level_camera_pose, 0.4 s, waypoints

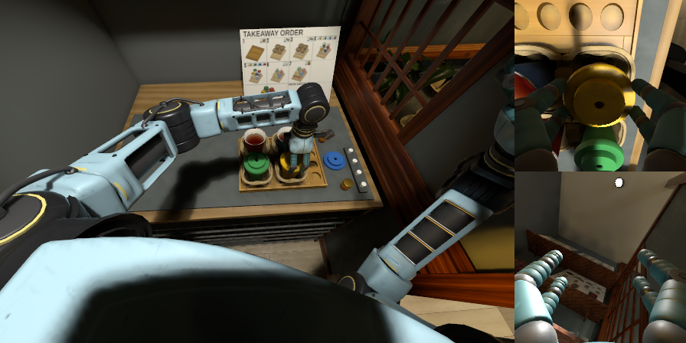R 311 61 168, -29 -94 19, 91 -33 -24, 85, tips 18 -50 131, 19 50 131, -19 50 131, -19 -50 131. L 121 498 333, 0 100 0, 6 0 -100, 71, tips 19 42 131, 19 -44 131, -19 -46 131, -19 44 131. Base. Head 17 60. Camera 1471, 0 87 50, 100 0 0
R578515292471406519591467476085t500500500i500500500m500500500r500500500 L530625333500600500506500400071t500500500i500500500m500500500r500500500 B500500500 E500500

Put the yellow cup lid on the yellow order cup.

Rm500501500 L530627333499600499505499400057t499488499i501518499m501520499r501483499
